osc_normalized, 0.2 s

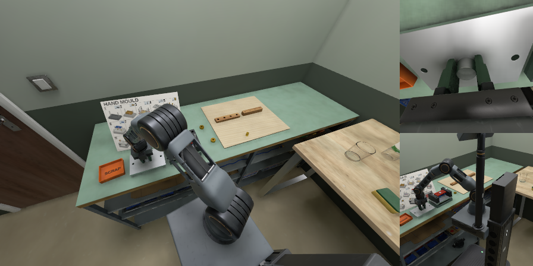R 506 206 36, -1 0 -100, -15 -99 0, 29. Base. Head -28 48. Camera 11 130 695, 59 -32 -74, -47 -88 0

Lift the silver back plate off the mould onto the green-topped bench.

[0.004, 0.000, -0.052, 0.000, 0.000, 0.000, 0.60, 0.000, 0.000, 0.000, 0.000, 0.000]
